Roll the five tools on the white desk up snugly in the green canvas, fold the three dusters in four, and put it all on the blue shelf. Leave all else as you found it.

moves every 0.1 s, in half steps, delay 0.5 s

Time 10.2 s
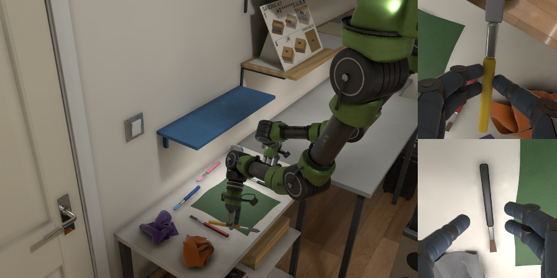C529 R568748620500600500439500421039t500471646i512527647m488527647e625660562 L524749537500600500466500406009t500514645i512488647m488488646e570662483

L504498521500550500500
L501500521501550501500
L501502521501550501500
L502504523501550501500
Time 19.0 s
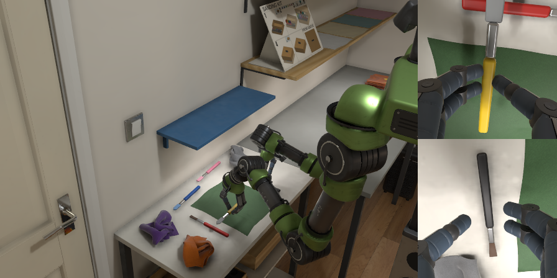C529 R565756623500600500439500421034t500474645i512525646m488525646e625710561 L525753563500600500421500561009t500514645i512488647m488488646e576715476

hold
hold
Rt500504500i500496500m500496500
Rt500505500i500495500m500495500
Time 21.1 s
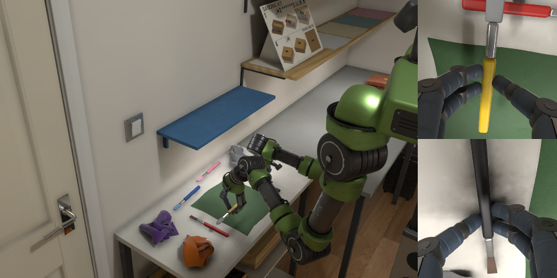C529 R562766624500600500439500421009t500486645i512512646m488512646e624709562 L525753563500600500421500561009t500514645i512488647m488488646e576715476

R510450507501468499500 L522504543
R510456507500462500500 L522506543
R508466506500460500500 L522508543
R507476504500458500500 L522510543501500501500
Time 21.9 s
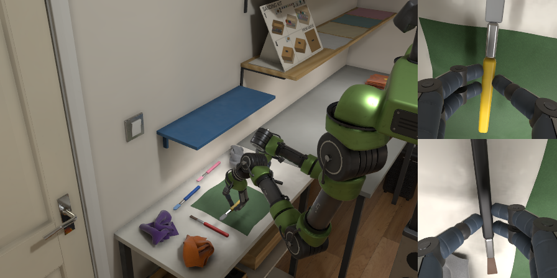C529 R564757626500600500458500409009t500486645i512512646m488512646e627711561 L529754571500600500421500561009t500514645i512488647m488488646e575713481

R506490503501458501500 L519512540
R507490504501458501500 L518510538
R507492504500458500500 L518512536
R507492502500458500500 L516512531
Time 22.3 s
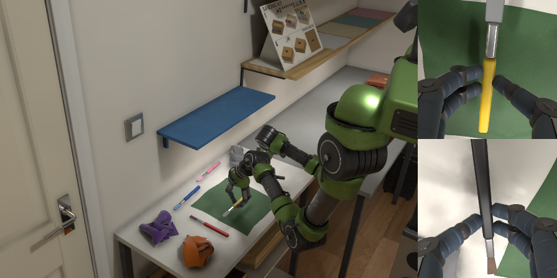C529 R565755626500600500480500402009t500486645i512512646m488512646e631712559 L532756577500600500421500561009t500514645i512488647m488488646e575712486

R504492501500458500500 L514514526
R503494500501458501500 L511514520
R503496500501458501500 L510514513
R503498497500456500500 L507516507
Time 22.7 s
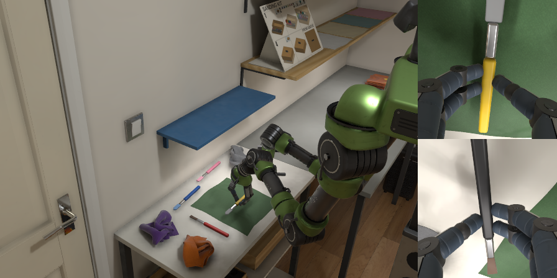C529 R566754627500600500502500400009t500486645i512512646m488512646e634713558 L535758584500600500421500561009t500514645i512488647m488488646e575710491

R501496499500458500500 L504516504
R501498499500458500500t500511496i500490496 L501516501
R501498499500458500500 L501516501
R500498497500464500500 L501514499
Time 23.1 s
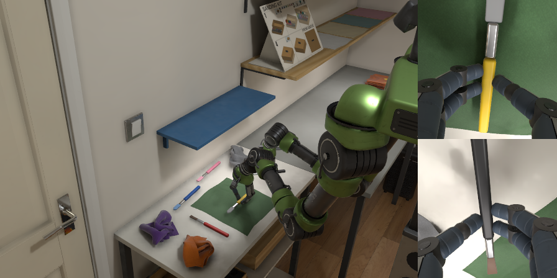C529 R566753628500600500525500403009t500486645i512512646m488512646e637714557 L537761587500600500421500561009t500514645i512488647m488488646e575709494

R500498497501472501500 L501512499
L501506499
hold
R501498499500496500500
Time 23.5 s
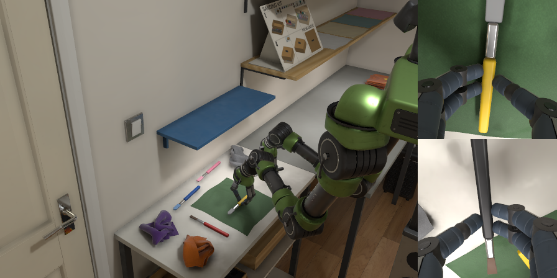C529 R566753628500600500546500411009t500486645i512512646m488512646e639714556 L537763588500600500421500561009t500514645i512488647m488488646e575709494

hold
hold
hold
Lt500492497i500508497m500508497
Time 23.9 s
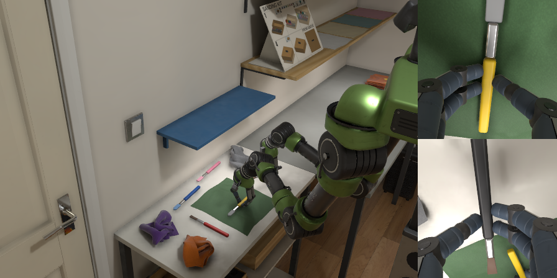C529 R566753628500600500557501418009t500486645i512512646m488512646e640715556 L537765588500600500421500561009t500514645i512488647m488488646e575709494

Lt500497499i500503499m500503499
Lt500501500i500499500m500499500
Lt500502500i500498500m500498500
Lt500503500i500496500m500496500
Lt500504500i500496500m500496500
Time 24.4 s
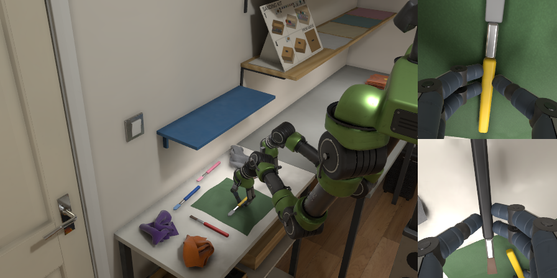C529 R566753628500600500557500418009t500486645i512512646m488512646e640715556 L537765588500600500421500561009t500514645i512488647m488488646e575709494

Lt500507500i500493500m500492500
Lt500505500i500494500
hold
hold
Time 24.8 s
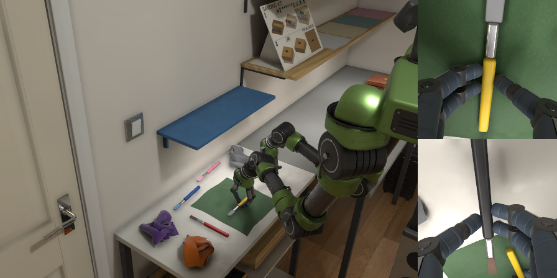C529 R566753628500600500557500418009t500486645i512512646m488512646e640715556 L537765588500600500421500561014t500516645i512486647m488486647e575709494

Lt500501500
hold
hold
R497498494 L499482496t500502500i500498500m500499500
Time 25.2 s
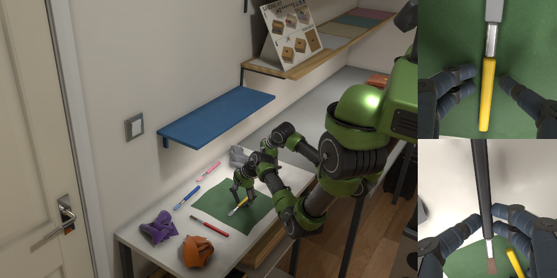C529 R566753628500600500557500418009t500486645i512512646m488512646e640715556 L537765588500600500421500561027t500522645i512479647m488479647e575709494

R494498491 L494468491t500503500i500497500m500497500
R490498487 L489456486500494500500i500497500
R488498484501498499500 L483456480500488500500
R485498479500496500500 L478464474500476500500
R483498477500494500500 L471472467500466500500
R481500474500494500500 L467482463500460500500
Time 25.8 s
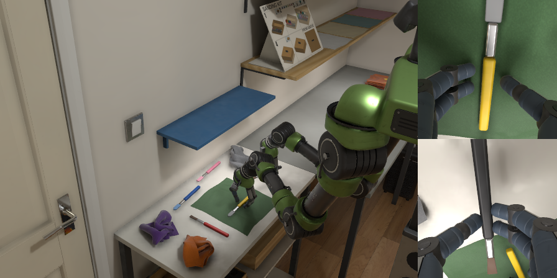C529 R566753627500600500557500418009t500486645i512512646m488512646e639715556 L537763588500600500421500561030t500524645i512477647m488477647e575709494

R479500473500494500500 L464488460500456500500
R478500471500494500500 L462492458500456500500
R479498473500492500500 L461494457500456500500
R476498473500492500500 L461494457500456500500
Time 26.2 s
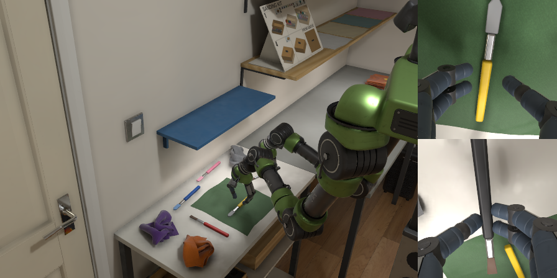C529 R564753625500600500559500419009t500486645i512512646m488512646e639715555 L534758585500600500415500553034t500526645i512475647m488475647e574709493

R478500474500492500500 L461494457499456501500
R476500473500494500500 L462496458499456501500
R478500471500494500500 L462496458500456500500
R478498471500494500500 L461494457500456500500
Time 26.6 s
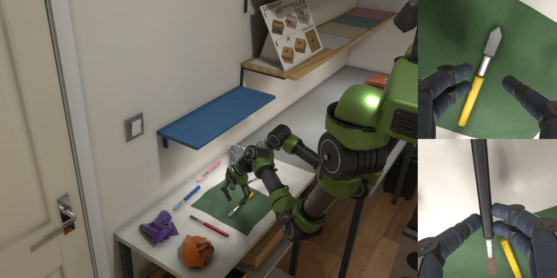C529 R561753621500600500561500421009t500486645i512512646m488512646e638715555 L528756579500600500405500531034t500526645i512475647m488475647e573710492

R479500473500492500500 L461494457500456500500
R478500471 L461494457500456500500
R478500471501492501500 L461494460500456500500
R476500470 L464496460500456500500
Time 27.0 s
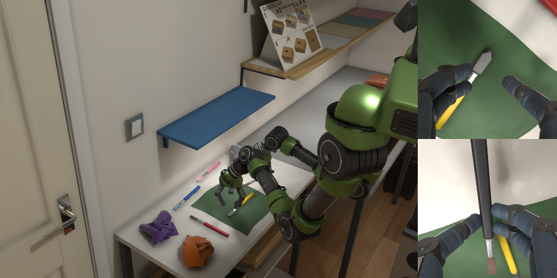C529 R557754617500600500564500423009t500486645i512512646m488512646e637715554 L522756572500600500400500508034t500526645i512475647m488475647e572710491

R475500468500492500500 L467498463499454501500
R471502464500492500500 L471502467499454501500
R468504461500490500500 L472506471500456500500
R464506457500488500500 L476508476500456500500
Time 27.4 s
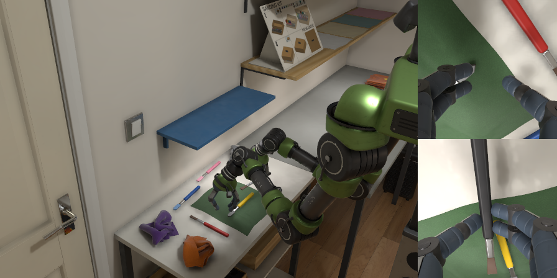C529 R553754613500600500567500426009t500486645i512512646m488512646e637714553 L516755566500600501401500484034t500526645i512475647m488475647e570710491

R463506456500488500500 L478510477500456500500
R461506454499488501500 L479510478500456500500
R461508454499488501500 L482512478500456500500
R461508454500490500500 L483514480500456500500
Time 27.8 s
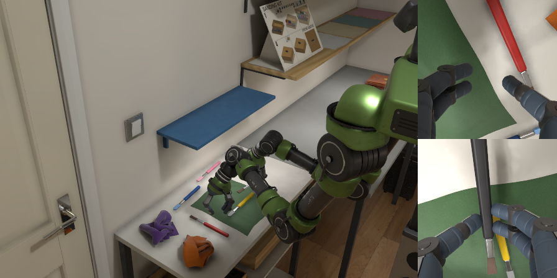C529 R549754608500600501570500429009t500486645i512512646m488512646e635714553 L511755561500600500408500461034t500526645i512475647m488475647e567709491

R461510454500490500500 L483516483500456500500
R465514456500490500500 L485522484500460500500
R468518458500490500500 L486530486500466500500
R472520466 L490536487500476500500
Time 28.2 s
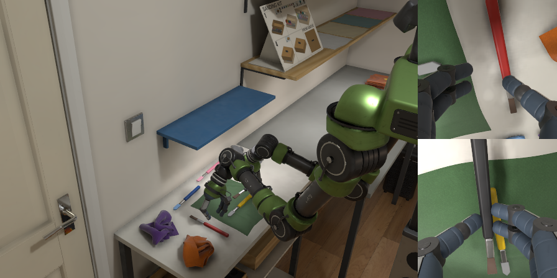C529 R543756601500600500575500434009t500486645i512512646m488512646e633714552 L507757558500600500420500440034t500526645i512475647m488475647e565707493

R479522473 L494540491
R486516483 L499530496
L500518497
hold
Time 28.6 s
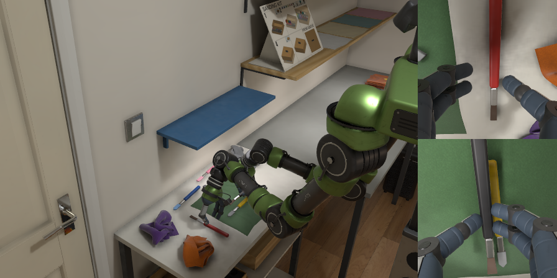C529 R537758594500600500578500438009t500486645i512512646m488512646e631713551 L505760555500600500435500424034t500526645i512475647m488475647e562706495

hold
Rt500510496i500489495m500489495
hold
hold
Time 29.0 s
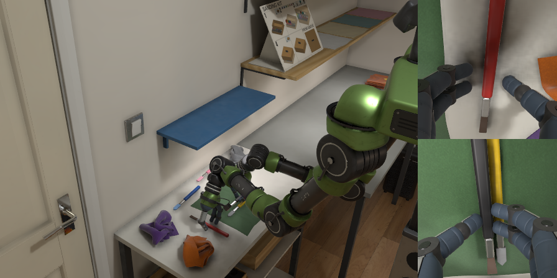C529 R534761591500600500579500439009t500486645i512512646m488512646e629713550 L504766554500600500439500420034t500526645i512475647m488475647e561705495

R501504499500498500500
R500508500t500508497i500493497m500492497 Lt500496500i500504500m500504500
Rt500503499i500498499m500497499 Li500505500m500505500
Rt500499500i500501500m500501500 Lt500496500m500505500
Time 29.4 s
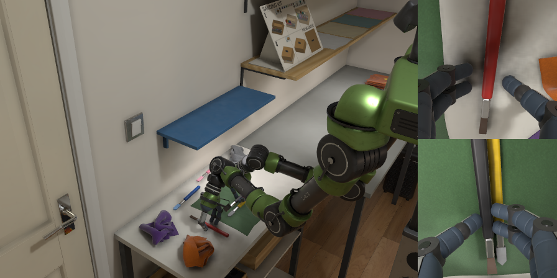C529 R534761591500600500579500439009t500486645i512512646m488512646e629713550 L504766554500600501440500420034t500526645i512475647m488475647e561705495

Rt500498500i500502500m500502500 Lt500496500i500505500m500505500
Rt500497500i500503500m500503500 Lt500496500i500505500m500505500
Rt500496500i500504500m500504500 Lt500496500i500505500m500505500
Rt500495500i500506500m500507500 Lt500496500i500505500m500505500
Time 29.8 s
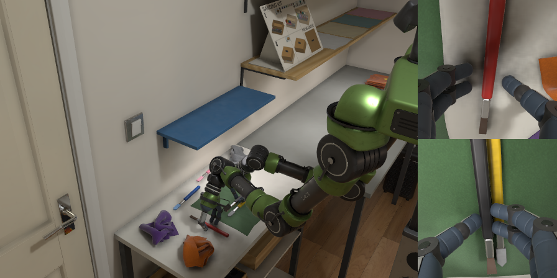C529 R534762591500600500580500440009t500485645i512512646m488512646e629713550 L504766554500600501440500420030t500524645i512477647m488477647e561705495

Lt500496500i500505500m500505500
Ri500504500 Lt500496500i500505500m500505500
Lt500496500i500505500m500505500
Lt500496500i500505500m500505500
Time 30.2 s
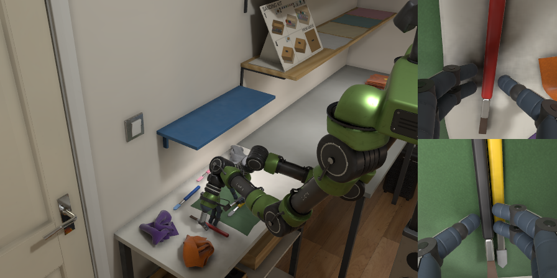C529 R534762591500600500580500440016t500482645i512515646m488515646e629713551 L504766554500600501440500420021t500520645i512482647m488482647e561705495

Lt500501500i500502500m500501500
R501500499 Lt500495498i500503498m500504498
Lt500490496i500507497m500507497
Lt500486494i500509496m500510496
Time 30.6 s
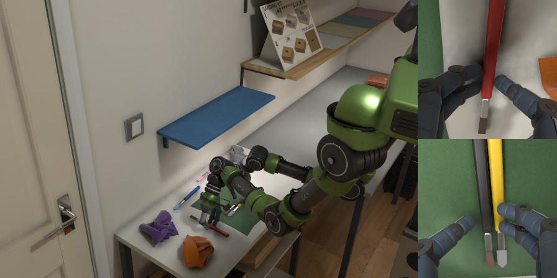C529 R534762591500600500580500440025t500478645i512520646m488520646e629713551 L504766554500600501440500420013t500516645i512487647m488487647e561705495

hold
Lt500488495i500510496
Lm500510496
Lt500489496
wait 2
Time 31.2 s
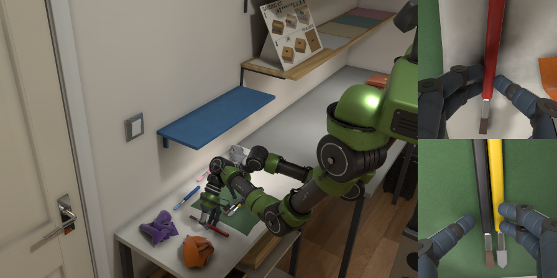C529 R534762591500600500580500440025t500478645i512520646m488521646e629713550 L504766554500600501440500420009t500514645i512488646m488488647e561706495

R503488503t500498500i500502500m500502500 L504484499499506501500
R504476507t500496500i500505500m500504500 L507468502499512501500
R508468514 L511454503500522500500
R508466520 L514452506500530500500
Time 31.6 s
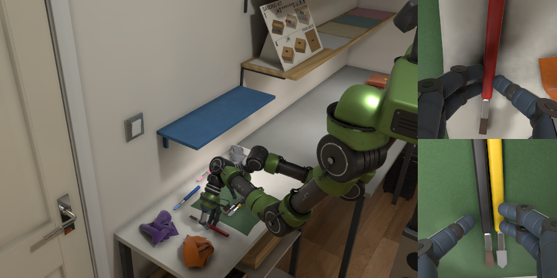C529 R534762591500600500580500440025t500478645i512520646m488521646e629713550 L504766554500600501440500420009t500514645i512488646m488488646e561706495

R511470526500502500500 L515458507500536500500
R509476533500504500500 L518466510500540500500
R511484537500506500500m500501500 L521478510500542500500
R511490540500506500500 L524486513500544500500
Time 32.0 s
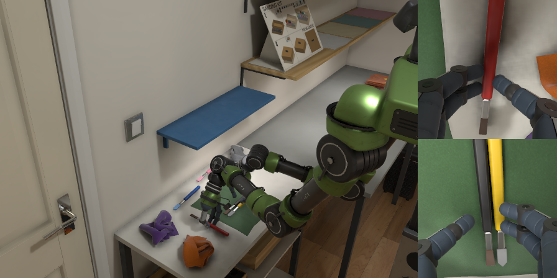C529 R534760592500600500580500440031t500475645i512524646m488523646e629713551 L504762555499600500436500424009t500514645i512488646m488488646e562706494

R512494541500506500500 L525490515500544500500
R511494543501508501500 L525492515500544500500
R511494543501508501500 L525494515500544500500
R511496543500508500500 L524494516500544500500
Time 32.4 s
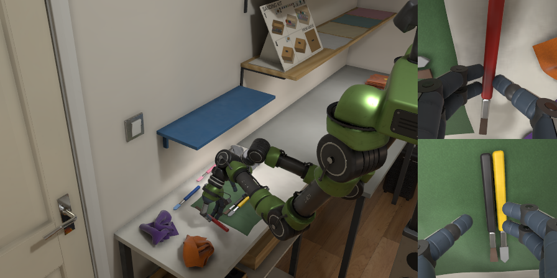C529 R536756597500600500579500438033t500474645i512525646m488524646e629712552 L507757556500600500421500438009t500514645i512488646m488488646e564708492

R511496543500506500500 L524494513500544500500
R511496543500506500500 L524494513501544501500
R512496544500508500500 L525494515501546501500
R513496543501508501500 L527494516501546501500
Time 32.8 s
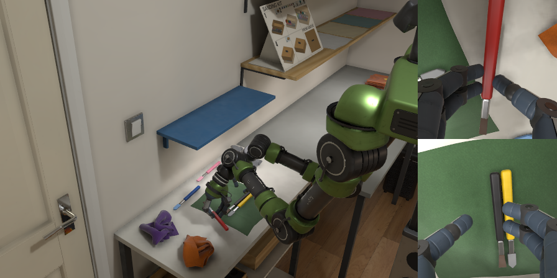C529 R537755603500600500576500435034t500474645i512525646m488525646e628712554 L511756559500600500409500458009t500514645i512488646m488488646e567709490

R515496544501508501500 L529496519500544500500
R515498544503508503500 L532498525500544500500
R516498546504508504500 L536500529500544500500
R518500547506510506500 L540502533500544500500
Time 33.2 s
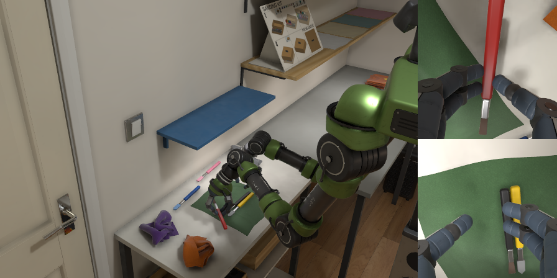C529 R539755610500600500574500433034t500474645i512525646m488525646e627711557 L514755561500600500402500481009t500514645i512488646m488488646e570711487

R520500547507510507500 L543504536500544500500
R522500546507512507500 L545504537500544500500
R522500546507510507500 L546506539500544500500
R520500547506510509500 L545504537501544499500
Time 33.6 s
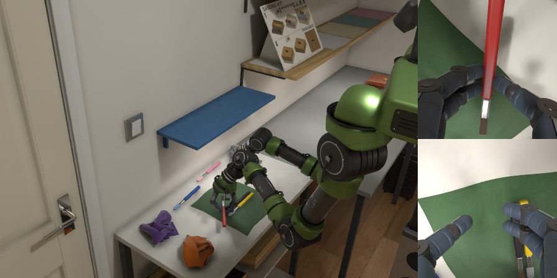C529 R541755617499600501571502430034t500474645i512525646m488525646e627711559 L519755565500600500400500505009t500514645i512488646m488488646e572712486

R520502547506510509500 L546506539503544500500
R520502547506512509500 L545506537503544500500
R521502544507512507500 L545510537500544500500
R519500540507510507500 L540514536500540500500
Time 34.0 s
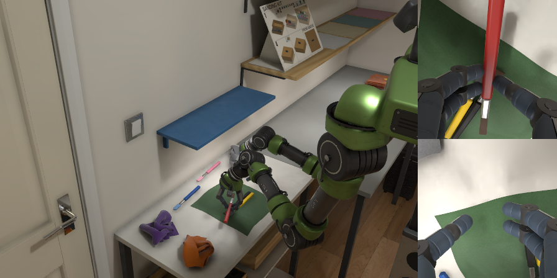C529 R544755625495600504567506426034t500474645i512525646m488525646e628711560 L525756571500600500404500529009t500514645i512488646m488488646e574712486

R516500531507508507500 L536520535500528500500
R514500523506506509500 L531524529
R510498513 L522520520
hold
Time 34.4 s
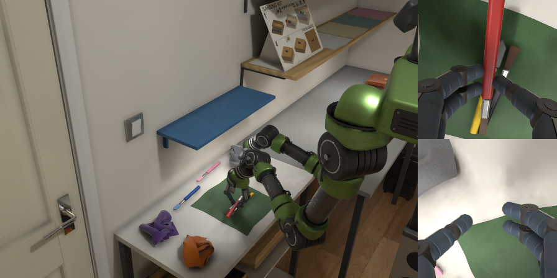C529 R546755633491599507562511422034t500474645i512525646m488525646e630711561 L532757577500600500414500551009t500514645i512488646m488488646e575712487

R503498500501502501500
hold
hold
hold
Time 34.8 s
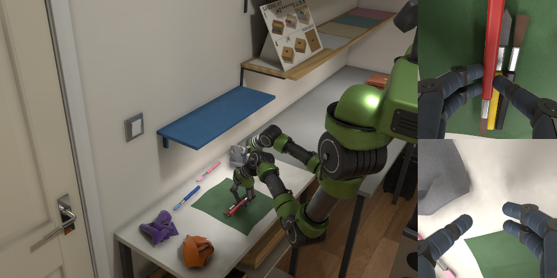C529 R548756637487599511558516420034t500474645i512525646m488525646e632712562 L537760582500600500420500561009t500514645i512488646m488488646e576711489

L500502497
L500506497t500492497i500507497m500508497
Lt500497499i500503499m500503499
Lt500501500i500499500m500499500
Lt500502500i500498500m500498500
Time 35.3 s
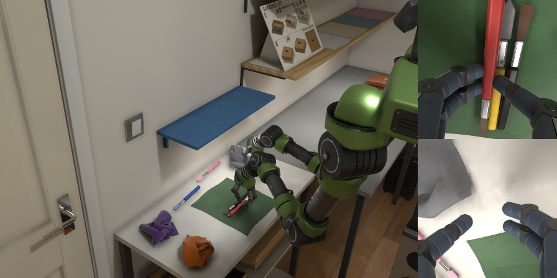C529 R549756638487598511557517420034t500474645i512525646m488525646e632712561 L538761583500600500421500561009t500514645i512488646m488488646e576711489

Lt500503500i500496500m500497500
Lt500504500i500496500m500496500
Lt500506500i500493500m500493500
Lt500504500
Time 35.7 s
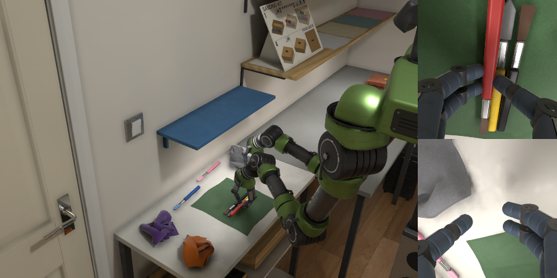C529 R549756638487599511557517420034t500474645i512525646m488525646e632712561 L538762583500600500421500561011t500515645i512488646m488488647e576711489

hold
hold
Lm500499500
hold
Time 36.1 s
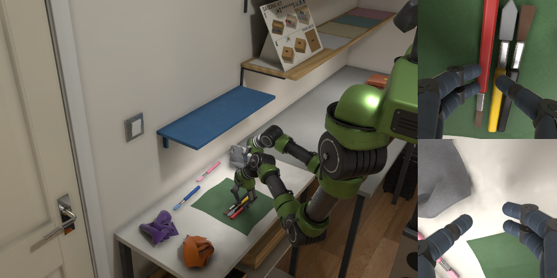C529 R549756638487599511557517420034t500474645i512525646m488525646e632712561 L538762583500600500421500561019t500520645i512483646m488484647e576711489

hold
L499490499t500502500i500499500m500498500
L496480499t500504500i500496500m500496500
L490472498
L482470498m500497500
L467472501503500503500
L452478502504498507500
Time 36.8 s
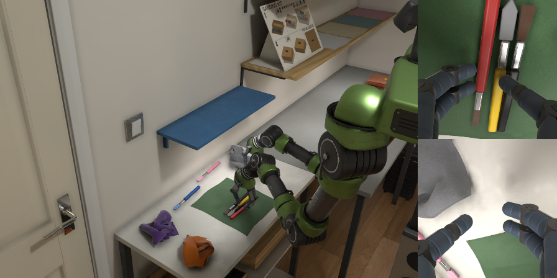C529 R549756638487599511557517420034t500474645i512525646m488525646e632712561 L538762583500600500421500561026t500522645i512479646m488479647e576711489

L435486505507496510500
L422494506508496511500
L415498507508496511500
L412500507508496511500
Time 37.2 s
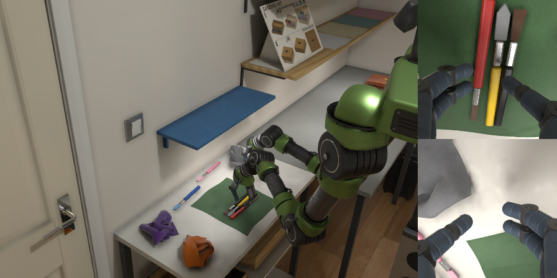C529 R549756638487599511557517420034t500474645i512525646m488525646e632712561 L535758583499600500421499561034t500526645i512475647m488475647e575711490

L412500507510494513500
L416502506510494513500
L426502504508496511500
L438500505506496509500
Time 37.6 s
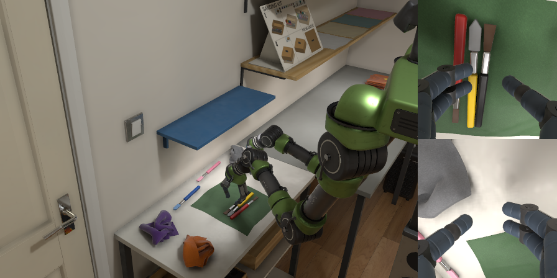C529 R549756638487599511557517420034t500474645i512525646m488525646e632712561 L524756584494600504420493559034t500526645i512475647m488475647e572710491

L459498504
L477498500503498503500
R501498499
hold
